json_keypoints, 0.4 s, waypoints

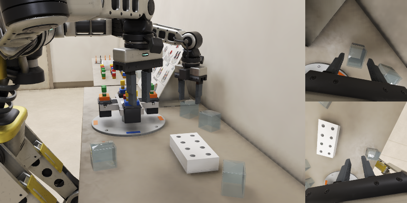R 330 -270 172, 0 0 -100, -86 -50 0, 30. L 567 65 68, 0 0 -100, 56 -83 0, 64. Base. Camera 226 -960 367, 19 94 -28, 98 -19 0
{"right": {"points": [330.0, -269.4, 292.0, 351.6, -257.3, 172.0, 308.8, -282.2, 172.0]}, "left": {"points": [566.8, 64.1, 187.9, 590.1, 29.7, 67.8, 543.5, 99.4, 68.0]}, "base": [0.0, 0.0, 0.000]}

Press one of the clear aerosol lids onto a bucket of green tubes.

{"right": {"points": [330.0, -269.1, 291.9, 351.6, -257.0, 172.0, 308.8, -281.9, 171.9]}, "left": {"points": [566.9, 63.9, 158.7, 590.2, 29.0, 38.7, 543.7, 98.7, 38.7]}, "base": [-0.1, 0.0, 0.000]}
